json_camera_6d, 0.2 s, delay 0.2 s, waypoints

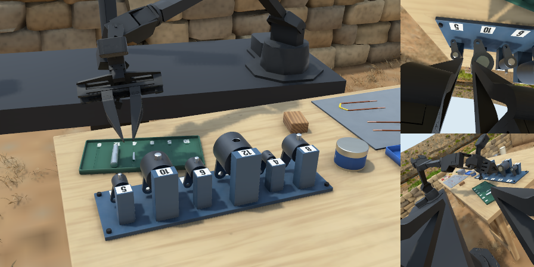R -439 -175 905, 99 14 -8, -15 64 -76, 66. L -126 1 797, 19 91 -36, 98 -15 12, 14. Camera 480, 1 -88 -48
{"right": {"position": [-0.439, -0.175, 0.905], "rotation": [0.058, -0.759, -0.649, -0.155, 0.635, -0.757], "gripper": 0.066}, "left": {"position": [-0.126, 0.001, 0.797], "rotation": [-0.050, 0.375, 0.926, 0.981, -0.154, 0.116], "gripper": 0.014}}

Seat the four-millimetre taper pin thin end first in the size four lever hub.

{"right": {"position": [-0.439, -0.175, 0.905], "rotation": [0.054, -0.757, -0.651, -0.156, 0.638, -0.754], "gripper": 0.066}, "left": {"position": [-0.126, 0.004, 0.862], "rotation": [-0.111, -0.184, 0.977, 0.992, -0.078, 0.098], "gripper": 0.014}}
